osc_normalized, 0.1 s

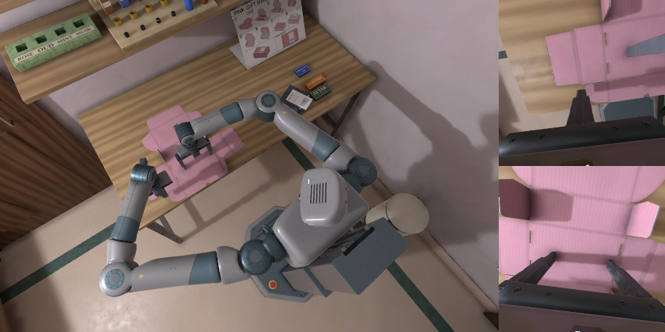R 599 170 15, 0 0 -100, -7 -100 0, 127. L 531 380 47, 1 -1 -100, -8 -100 1, 0. Base. Camera 41 302 1205, 30 -24 -92, -61 -79 1

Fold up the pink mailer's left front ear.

[0.000, 0.000, 0.000, 0.000, 0.000, 0.000, -1.00, -0.002, 0.000, -0.039, 0.000, 0.000, 0.000, 1.00, 0.000, 0.000, 0.000]
